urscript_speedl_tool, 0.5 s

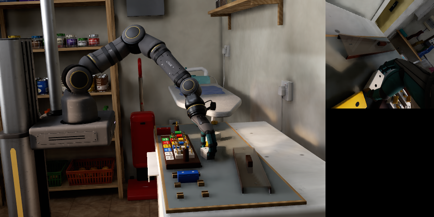R 129 366 1191, 0 100 0, 27 0 -96, 50, tips 13 8 104, 20 71 105, 5 71 105. Base. Camera 399, -1 18 98, 100 4 0

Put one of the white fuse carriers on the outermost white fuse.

speedl(in_tool([-0.002, 0.000, -0.041, 0.00, 0.00, -0.22]), a=5)
rq_move(143)
set_thumb([0.001, 0.003, -0.001])
set_index([0.000, -0.007, -0.001])
set_middle([-0.001, -0.006, 0.000])
set_base([0.000, 0.000, 0.000])
